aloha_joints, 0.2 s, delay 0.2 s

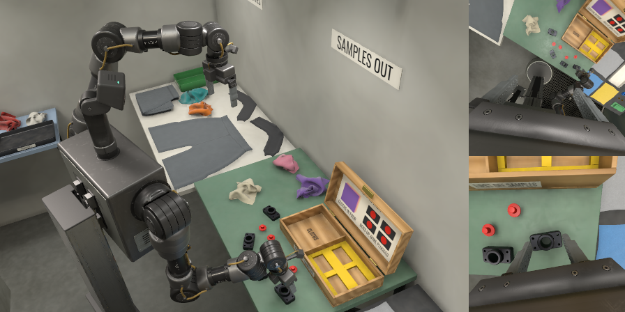R joints -1 -11 33 117 -8 -97 -21, 389 -380 73, 25 -3 -97, -10 -100 0, 60. L joints 160 -14 -137 75 -26 81 -161, 456 -37 680, 0 0 -100, 0 -100 0, 110. Torso joints 926. Base. Camera -250 -1035 1376, 47 64 -61, 76 -64 -9
[2.792, -0.238, -2.396, 1.301, -0.456, 1.410, -2.818, 1.00, -0.025, -0.184, 0.578, 2.048, -0.140, -1.700, -0.368, 0.55, 0.926, 0.000, 0.000, 0.000]

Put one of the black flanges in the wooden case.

[2.792, -0.237, -2.395, 1.302, -0.456, 1.410, -2.819, 1.00, -0.058, -0.175, 0.547, 2.033, -0.138, -1.650, -0.311, 0.52, 0.926, 0.000, 0.000, 0.000]
